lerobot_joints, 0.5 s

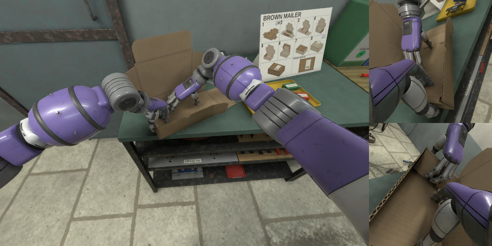R joints 90 12 -53 43 88 -79 -91, 611 -42 15, 16 6 -99, -28 96 1, 96, tips 17 -11 122, 21 106 124, 4 107 125, -13 107 122. L joints 82 38 -66 108 50 -71 30, 504 58 36, -7 5 -100, -82 56 9, 51, tips 11 -15 125, 21 -76 127, 4 -87 126, -13 -95 122. Torso joints 431. Base. Head -5 51. Camera 159 -6 458, 63 -5 -78, -8 -100 0
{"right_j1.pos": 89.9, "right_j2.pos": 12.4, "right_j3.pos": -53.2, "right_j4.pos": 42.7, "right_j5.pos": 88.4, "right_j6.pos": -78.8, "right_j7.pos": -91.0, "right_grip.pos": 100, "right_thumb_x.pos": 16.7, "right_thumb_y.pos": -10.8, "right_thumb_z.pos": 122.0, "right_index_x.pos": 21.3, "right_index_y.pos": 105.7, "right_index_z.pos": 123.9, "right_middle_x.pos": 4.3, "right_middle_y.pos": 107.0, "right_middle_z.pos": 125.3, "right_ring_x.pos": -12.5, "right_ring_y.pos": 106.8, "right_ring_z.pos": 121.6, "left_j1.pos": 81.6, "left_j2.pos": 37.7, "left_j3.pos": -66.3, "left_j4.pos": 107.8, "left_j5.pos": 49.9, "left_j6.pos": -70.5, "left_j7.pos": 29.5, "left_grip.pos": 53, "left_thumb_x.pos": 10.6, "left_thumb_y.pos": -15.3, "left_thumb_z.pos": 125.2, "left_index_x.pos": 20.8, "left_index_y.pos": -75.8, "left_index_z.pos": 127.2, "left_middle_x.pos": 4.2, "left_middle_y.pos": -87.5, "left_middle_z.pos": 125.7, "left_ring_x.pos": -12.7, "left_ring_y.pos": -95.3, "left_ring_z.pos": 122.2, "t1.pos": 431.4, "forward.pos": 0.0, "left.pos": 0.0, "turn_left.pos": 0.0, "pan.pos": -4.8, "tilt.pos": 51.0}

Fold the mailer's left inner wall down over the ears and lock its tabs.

{"right_j1.pos": 89.7, "right_j2.pos": 10.9, "right_j3.pos": -53.2, "right_j4.pos": 38.0, "right_j5.pos": 88.7, "right_j6.pos": -78.6, "right_j7.pos": -94.5, "right_grip.pos": 100, "right_thumb_x.pos": 16.6, "right_thumb_y.pos": -8.2, "right_thumb_z.pos": 122.4, "right_index_x.pos": 21.1, "right_index_y.pos": 105.6, "right_index_z.pos": 124.1, "right_middle_x.pos": 4.8, "right_middle_y.pos": 106.8, "right_middle_z.pos": 126.3, "right_ring_x.pos": -12.6, "right_ring_y.pos": 106.7, "right_ring_z.pos": 121.6, "left_j1.pos": 80.6, "left_j2.pos": 40.1, "left_j3.pos": -66.5, "left_j4.pos": 107.4, "left_j5.pos": 55.5, "left_j6.pos": -64.0, "left_j7.pos": 17.5, "left_grip.pos": 37, "left_thumb_x.pos": 13.2, "left_thumb_y.pos": -23.2, "left_thumb_z.pos": 125.0, "left_index_x.pos": 21.6, "left_index_y.pos": -67.5, "left_index_z.pos": 127.9, "left_middle_x.pos": 4.3, "left_middle_y.pos": -79.7, "left_middle_z.pos": 125.7, "left_ring_x.pos": -12.9, "left_ring_y.pos": -86.7, "left_ring_z.pos": 122.2, "t1.pos": 430.6, "forward.pos": 0.0, "left.pos": 0.2, "turn_left.pos": 0.0, "pan.pos": -4.8, "tilt.pos": 51.0}
